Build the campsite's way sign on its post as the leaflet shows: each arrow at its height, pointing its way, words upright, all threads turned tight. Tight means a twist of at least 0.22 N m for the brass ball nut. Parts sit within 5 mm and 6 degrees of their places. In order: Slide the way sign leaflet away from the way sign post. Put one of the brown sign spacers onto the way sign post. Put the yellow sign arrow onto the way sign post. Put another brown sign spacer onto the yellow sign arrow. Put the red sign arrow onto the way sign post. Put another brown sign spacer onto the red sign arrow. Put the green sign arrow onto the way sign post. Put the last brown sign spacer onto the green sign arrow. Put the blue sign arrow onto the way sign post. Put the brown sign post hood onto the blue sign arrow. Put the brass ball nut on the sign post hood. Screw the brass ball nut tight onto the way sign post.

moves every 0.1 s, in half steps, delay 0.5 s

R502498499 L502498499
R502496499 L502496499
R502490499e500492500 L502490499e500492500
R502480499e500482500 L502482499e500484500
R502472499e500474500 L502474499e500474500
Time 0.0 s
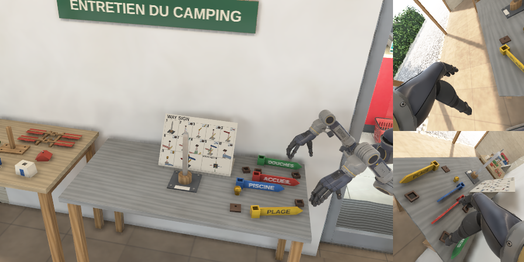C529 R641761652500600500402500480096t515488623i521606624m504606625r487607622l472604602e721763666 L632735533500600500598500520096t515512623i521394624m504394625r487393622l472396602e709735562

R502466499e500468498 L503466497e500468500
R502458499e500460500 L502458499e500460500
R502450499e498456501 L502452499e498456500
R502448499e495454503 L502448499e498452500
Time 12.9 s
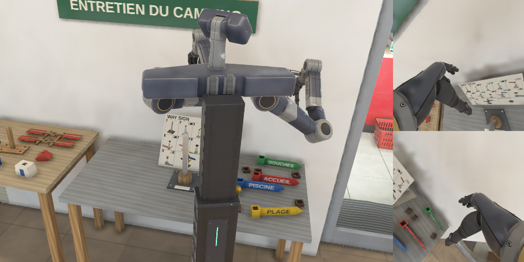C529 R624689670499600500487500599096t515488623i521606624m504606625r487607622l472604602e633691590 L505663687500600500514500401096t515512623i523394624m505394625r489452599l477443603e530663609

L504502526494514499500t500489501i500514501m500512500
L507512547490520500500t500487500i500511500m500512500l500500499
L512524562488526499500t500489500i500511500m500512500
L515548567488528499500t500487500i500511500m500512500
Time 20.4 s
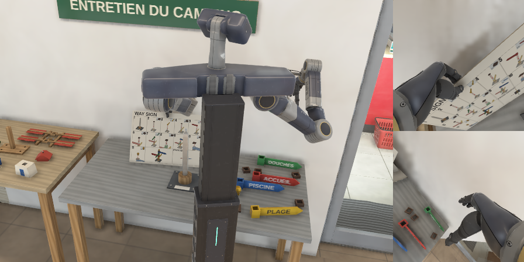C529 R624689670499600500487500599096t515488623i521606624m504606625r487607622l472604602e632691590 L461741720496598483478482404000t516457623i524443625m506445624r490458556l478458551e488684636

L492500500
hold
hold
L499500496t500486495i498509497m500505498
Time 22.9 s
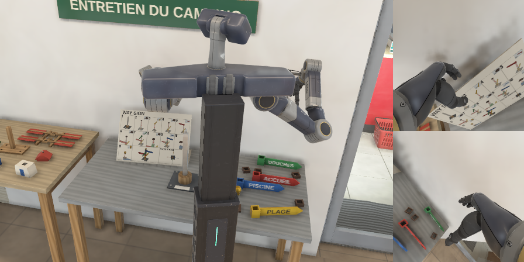C529 R624689670499600500487500599096t515488623i521606624m504606625r487607622l472604602e632691590 L445728726496599483478483404056t515488625i524418625m506417625r490460566l478461559e475675643

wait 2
L497500495
hold
L499500498
hold
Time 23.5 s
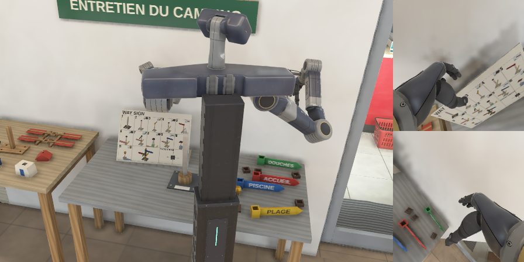C529 R624689670499600500487500599096t515488623i521606624m504606625r487607622l472604602e633691590 L445725726496598483478483404056t515488625i524418625m506417625r490460566l479460559e476673643

hold
hold
Ri501500500r500492501l500499501
Ri502500500m501500500r500462496l502480507
Rm502500500r502437471l505448499
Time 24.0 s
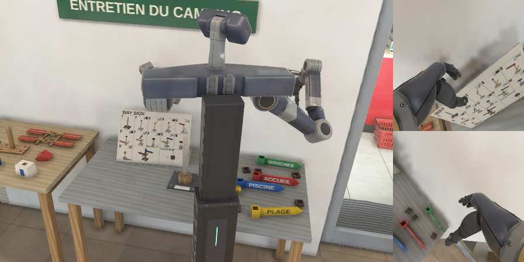C529 R624689670499600500487500599096t515488623i521606624m504606625r487607622l472604602e633691590 L445725726496598483478483404056t515488625i524418625m506417625r490460566l479460559e476673643

Ri502500500m502500500r502445450l507437472
Rr502472451l505457452
Rr501494471
Rl500500481
Rr500501497
R501506496500504500500t500508501i500492501m500492500r500501499l501500498 L491500487500498498500
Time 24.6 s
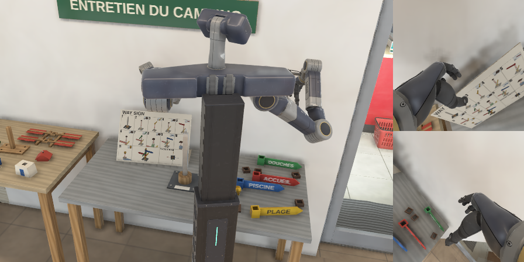C529 R624689670499600500487500599096t515488623i523605624m505606625r487568617l473582609e633691590 L445725726496598483478483404056t515488625i524418625m506417625r490460566l479460559e476673643

R503520495500510502500t500512501m500488500 L475500474501494496500
R506536493501518504500t500508501i500493501 L459502457501492494500
R513552491501526506500t500505500i500496500l500500499 L444502441502488492500
R515562487500532508500t500504501m500499500r500500499 L433504428502484490500
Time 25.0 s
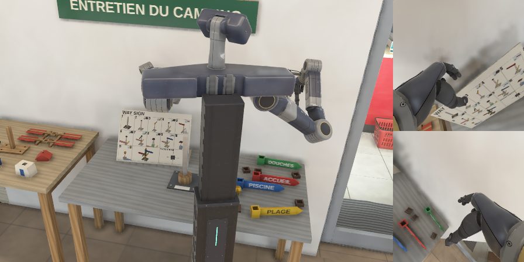C529 R624689670499600500487500599096t515488623i524605624m506606625r490540568l478539562e633691590 L445725726496598483478483404056t515488625i524418625m506417625r490460566l479460559e476673643

R515568489502534509500t500509501i500495500m500497500r500500497l500500498e445560483 L426502423502482490500
R517570490502536507500t499500500i500499500m501500500r500499500l501500500e427570497 L423504420502482490500
R517572488502536507500t500498499r500500501e414572506 L423504420502484490500e477508501
R517572488502536507500m500501500l500500501e407564511 L422504422502484490500e470504503
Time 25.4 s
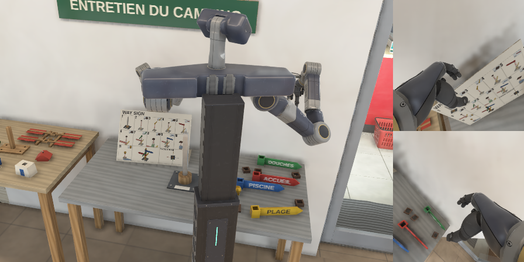C529 R625693670498600500494500600084t515498624i524597625m506596625r490541567l479539560e630694588 L440725721499599484481484403056t515488625i524418625m506417625r490460566l479460559e477676642

R517572488502536507500e405554512 L423504420502482490500e463506501
R517572488502536507500t500499500e405546512 L421504417502482490500e454506501
R518574486502536507500e410536507 L423504420503482488500e448504502
R517574488505536505500e417526503 L424504420505484489500e444502501
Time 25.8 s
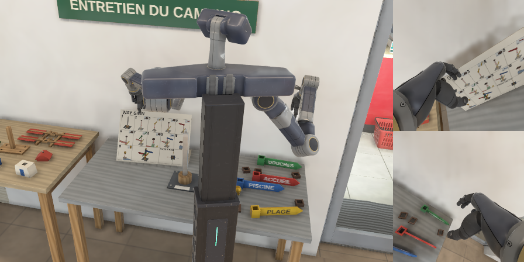C529 R629708668491600502520500598074t515504625i524593626m506593625r490540565l479539559e618708584 L426726705508599487492487401056t515488625i524418625m506417625r490460566l479460559e476681640

R517572488505536505500e424520500 L424504420504484491500
R518574486505536505500 L423504418504484491500
R517574488507536506500 L424504420504484491500
R519572488507536506500 L424504420504482491500
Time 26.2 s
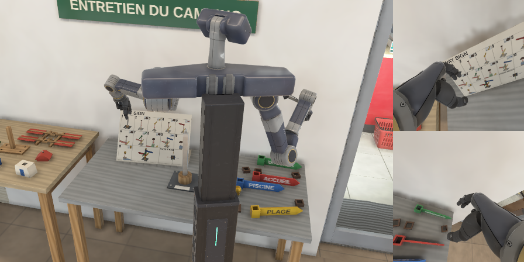C529 R633724666486599507546500589079t515500624i524594626m506594625r490540566l478539560e597720586 L409727688516598491504490401056t515488625i524418625m506417625r490460566l479460559e469682641

R519572488507536504500 L425504418506482491500e426496482
R517574488507536504500 L427504419506484491500e423492477
R517574488507538504500 L426504421506484493500e421494471
R517572488508538502500 L425504418506484493500e420494464
